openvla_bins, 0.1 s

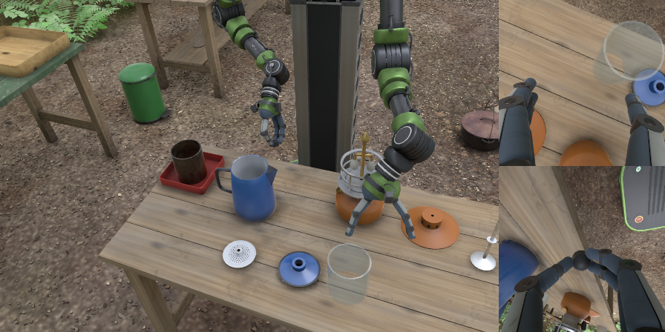R 87 -88 1496, 17 94 29, 62 -33 72, 18, tips 0 -20 144, 12 14 146, -12 15 146. L 328 164 1086, 5 97 24, -99 1 15, 126, tips 0 75 145, 12 -74 147, -12 -74 147. Base. Camera 1002, -11 -74 -66

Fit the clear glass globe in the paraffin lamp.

128 128 128 128 128 128 6 128 128 128 128 128 128 128 128 128 116 126 122 128 129 129 255 128 128 128 128 128 128 128 128 128 128 128 128
